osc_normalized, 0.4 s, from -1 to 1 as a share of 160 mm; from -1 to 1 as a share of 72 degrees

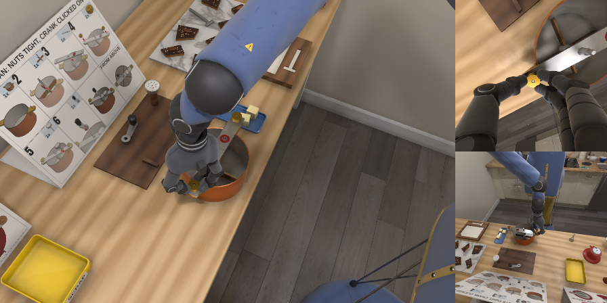R 697 111 113, 0 1 -100, -51 -86 0, 14, tips 0 -18 176, 15 20 177, -15 18 177. Camera 467 454 901, 22 -49 -84, -86 -50 7

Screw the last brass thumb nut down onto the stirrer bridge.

[0.013, -0.004, -0.001, -0.002, 0.006, -0.602, 0.99, 0.000, 0.000, 0.000, 0.000, 0.000, 0.000, 0.000, 0.000, 0.000]
